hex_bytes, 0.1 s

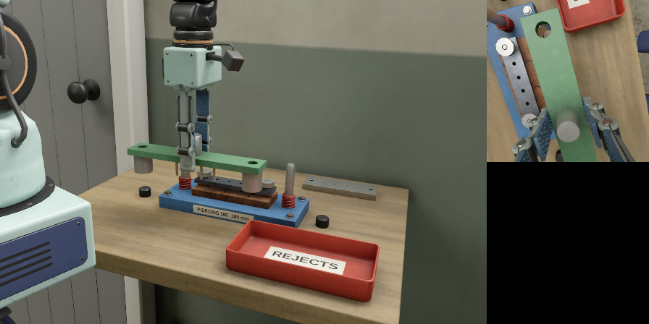R -77 230 728, 1 100 0, -36 0 -93, 43. Base. Camera 355, 1 31 95, 100 -3 0

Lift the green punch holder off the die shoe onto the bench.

7A68838D4800800800C28800800800
